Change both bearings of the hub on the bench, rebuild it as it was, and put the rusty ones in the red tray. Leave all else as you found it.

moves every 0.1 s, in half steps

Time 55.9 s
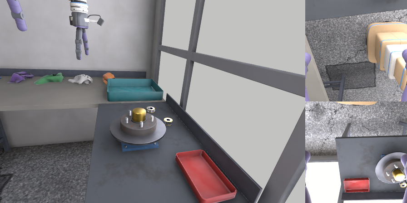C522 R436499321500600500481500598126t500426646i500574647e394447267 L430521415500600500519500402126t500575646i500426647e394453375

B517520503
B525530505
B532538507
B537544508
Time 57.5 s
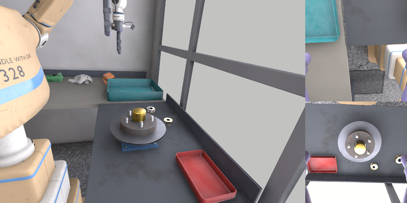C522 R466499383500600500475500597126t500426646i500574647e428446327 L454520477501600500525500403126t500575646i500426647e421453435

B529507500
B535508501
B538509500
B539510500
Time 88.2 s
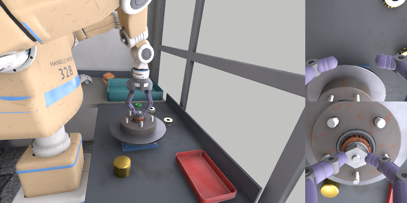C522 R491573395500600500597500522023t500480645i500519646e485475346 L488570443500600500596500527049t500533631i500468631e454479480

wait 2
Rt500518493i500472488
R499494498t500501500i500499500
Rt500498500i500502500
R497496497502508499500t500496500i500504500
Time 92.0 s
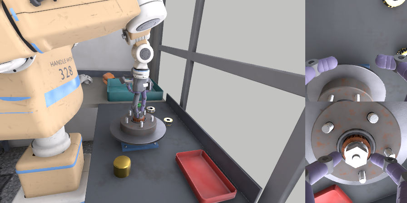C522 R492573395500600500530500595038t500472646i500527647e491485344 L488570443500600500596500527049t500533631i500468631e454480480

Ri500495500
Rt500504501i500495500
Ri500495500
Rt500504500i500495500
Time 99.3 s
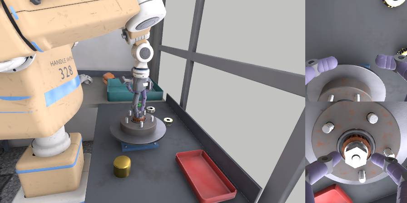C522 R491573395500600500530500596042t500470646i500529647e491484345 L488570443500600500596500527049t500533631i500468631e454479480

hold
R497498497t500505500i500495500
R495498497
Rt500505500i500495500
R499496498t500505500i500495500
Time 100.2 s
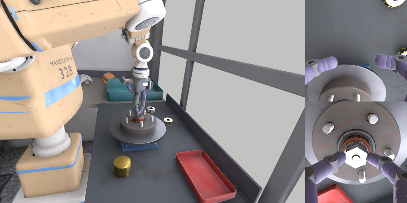C522 R491573395500600500529500596028t500477646i500522647e491484345 L488570443500600500596500527049t500533631i500468631e454479480

R497498497500452500500t500523490i500467484
R497498497500408500500t500532483i500456473e490480501
R498496499502382499500t500530484
R498496499500376500500t500531484
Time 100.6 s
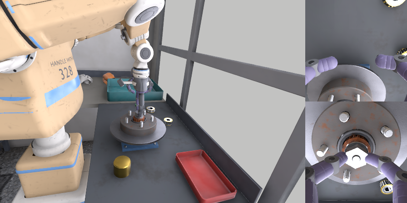C522 R491573395500600500466500594023t500480645i500520646e489481345 L488570443500600500596500527049t500533631i500468631e454480480

R498496499500374500500e483474507
R498496499500378500500
R498496499500376500500
R498496499500378500500e494494502
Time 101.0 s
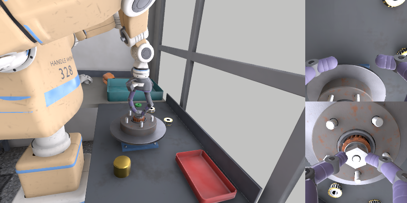C522 R491573395500600500406500535023t500480645i500520646e486476346 L488570443500600500596500527049t500533631i500468631e454479480

R497496497500376500500e500500500
R497496497500376500500e504506499
R497496497500378500500
R497496497500376500500e502504499
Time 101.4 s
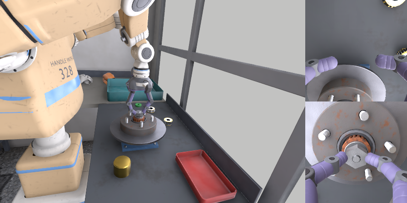C522 R491573395500600500413500450023t500480645i500520646e486476346 L488570443500600500596500527049t500533631i500468631e454479480

R497496497502376499500e504504499
R497496497502376499500e506506498
R497496497500376500500e501502502
R497496497500376500500e499502502
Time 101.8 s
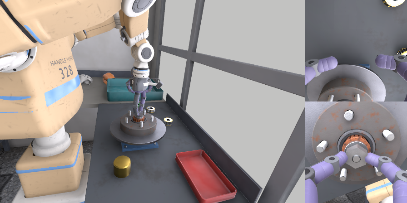C522 R491573396500600500483500401023t500480645i500520646e486476346 L488570443500600500596500527049t500533631i500468631e454479480

R497496497500378500500e500502500
R497496497502378499500e502504499
R499496496502380499500e502502499
R499496496500378500500e500500500
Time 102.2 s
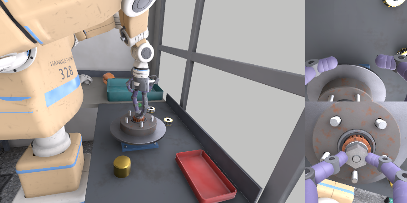C522 R491573395500600500564500423023t500480645i500520646e486476345 L488570443500600500596500527049t500533631i500468631e454479480

R499496496500378500500e501502502
R499496496500376500500e500502500
R499496496502376499500e500500500
R499496496502384499500e499500502
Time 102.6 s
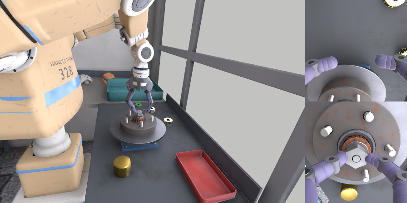C522 R491573395500600500599500490023t500480645i500520646e486476345 L488570443500600500596500527049t500533631i500468631e454480480

R499496496500428500500
R499496496500468500500
hold
hold
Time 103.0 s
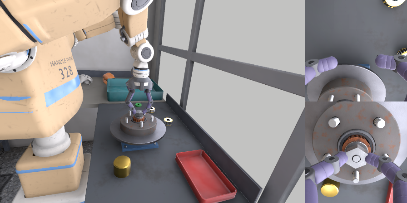C522 R491573395500600500597500523023t500480645i500520646e486475346 L488570443500600500596500527049t500533631i500468631e454479480

Rt500523489i500465482
R499494498t500508497i500487496
Rt500499500i500501500
R497496497500508500500t500497500i500503500
R497496497500548500500t500496500i500505500
R497498497500594500500t500493500i500508500
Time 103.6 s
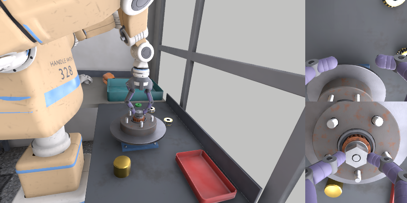C522 R491572395500600500600500509030t500477646i500523647e486476345 L488570443500600500596500527049t500533631i500468631e454479480

R499500498500616500500i500507500
R499500498500620500500i500504500
R498498499500622500500
R497496497500622500500
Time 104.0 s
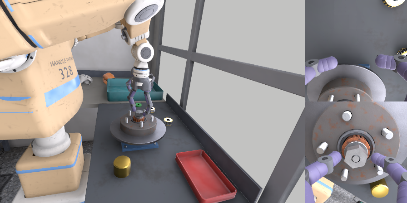C522 R492572395500600500580500441042t500471646i500529647e489481345 L488570443500600500596500527049t500533631i500468631e454480480

R497496497500624500500
R499498496500620500500e505514503
R497500497500624500500e499500502
R498498499500624500500
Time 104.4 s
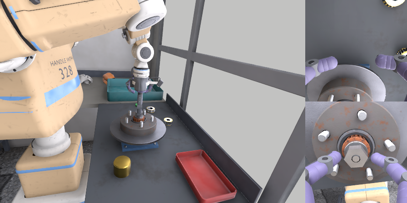C522 R491572395500600500495500400042t500471646i500529647e491484344 L488570443500600500596500527049t500533631i500468631e454479480

R498498499500622500500e499502502
R499498496500622500500e497496503
R499496496500622500500
R497496497500624500500e501504502
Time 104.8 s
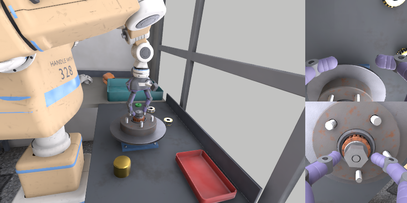C522 R491572395500600500427500432042t500471646i500529647e491484344 L488570443500600500596500527049t500533631i500468631e454479480

R497498497500622500500e499502502
R497498497500624500500e497498503
R499498498500624500500e499500502
R499498498500622500500e501502502
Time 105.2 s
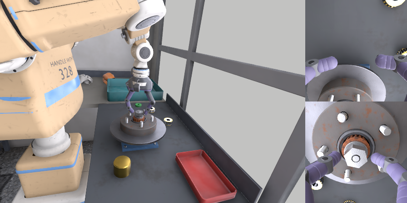C522 R491572395500600500403500523042t500471646i500529647e491484344 L488570443500600500596500527049t500533631i500468631e454480480

R497498497501622502500e501502502
R497498497501620502500e501504502
R499496496500624500500e500502500
R499496498500622500500e498498501
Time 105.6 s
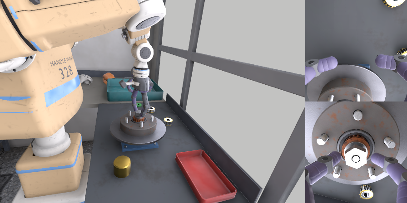C522 R491572395500600500454500589042t500471646i500529647e491484344 L488570443500600500596500527049t500533631i500468631e454479480

R499498498500624500500e500502500
R497498497500614500500e500500500
R497498497500576500500
hold
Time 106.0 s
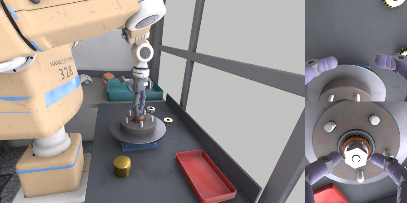C522 R491572395500600500527500596042t500471646i500529647e491484344 L488570443500600500596500527049t500533631i500468631e454479480

R499498496500506500500
hold
hold
R498498499t500504500i500495500
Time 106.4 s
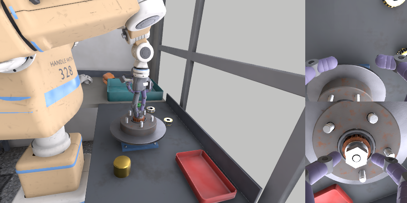C522 R491572395500600500530500595042t500471646i500529647e491484344 L488570443500600500596500527049t500533631i500468631e454480480

R496498499
Rt500504500i500495500
R499498496t500504500i500495500
Rt500504500i500495500
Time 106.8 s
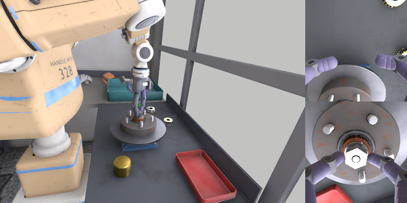C522 R491572395500600500530500595031t500476646i500523647e491484344 L488570443500600500596500527049t500533631i500468631e454479480

Rt500504500i500495500
Rt500504500i500499500
R499496498500492500500t500504499i500492498
R499496498502450499500t500516494i500474489
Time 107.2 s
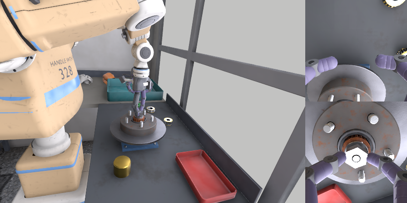C522 R491572395500600500525500597026t500478646i500521647e491484344 L488570443500600500596500527049t500533631i500468631e454479480

R498498499502406499500t500527487i500460477
R497496497500382500500t500531484i500457474e487476504
R499496496500380500500t500531484i500457474
R497496497500378500500e483472505
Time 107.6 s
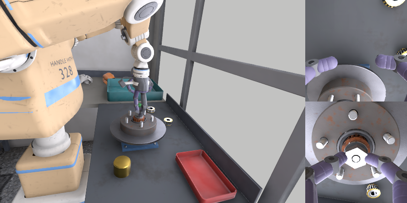C522 R491573395500600500455500589023t500480645i500519646e489480345 L488570443500600500596500527049t500533631i500468631e454479480

R497496497502378499500
R497496497500378500500
R499496496499378498500e495496504
R498496499499378498500e501504502
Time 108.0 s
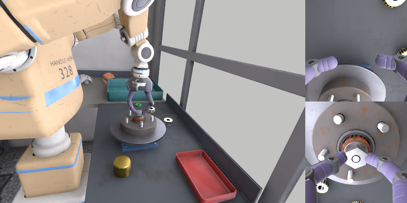C522 R491573395500600500401500513023t500480645i500519646e486476346 L488570443500600500596500527049t500533631i500468631e454479480

R498496499502378499500e502504499
R499496496500376500500e502502499
R499496496500376500500e500500500
R498496499500376500500e499500502
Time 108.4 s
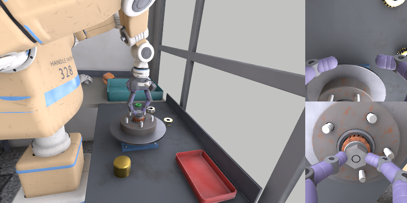C522 R491572395500600500427500432023t500480645i500519646e486476345 L488570443500600500596500527049t500533631i500468631e454479480

R497496497500376500500e500502500
R497496497502378499500e502502499
R497496497502378499500e500500500
R498496499502380499500e501502502
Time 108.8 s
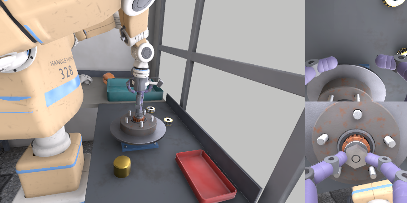C522 R491572395500600500494500400023t500480645i500519646e486476345 L488570443500600500596500527049t500533631i500468631e454479480

R498496499500378500500e501504502
R497496497500376500500e501502502
R497496497502376499500e500500500
R497496497502376499500e502502499
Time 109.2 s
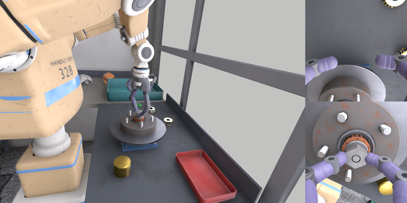C522 R491572395500600500572500431023t500480645i500520646e486476346 L488570443500600500596500527049t500533631i500468631e454479480

R497496497502376499500e500502500
R497496497500378500500e499502502
R497496497500386500500e499500502
R497496497500426500500
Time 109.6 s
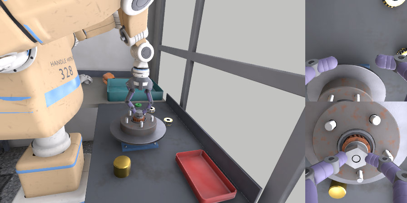C522 R491572395500600500599500517023t500480645i500520646e486475346 L488570443500600500596500527049t500533631i500468631e454479480

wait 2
R497496497500500500500
Rt500523490i500466483
R497494497t500508497i500487496
Rt500499500i500501500
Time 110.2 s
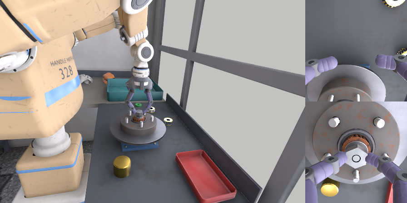C522 R491572395500600500597500523024t500480645i500520646e485475346 L488570443500600500596500527049t500533631i500468631e454479480

Rt500497500i500503500
R499496498500508500500t500495500i500504500
R499498498500548500500t500492500i500507499
R499500498500594500500t500494501i500506500
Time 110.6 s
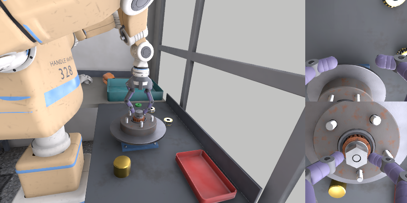C522 R491572396500600500600500501037t500473645i500526646e486476346 L487570443500600500596500527049t500533631i500468631e454479480

R499498496500620500500
R499498496500622500500
R497498497502620499500
R498498499500622500500
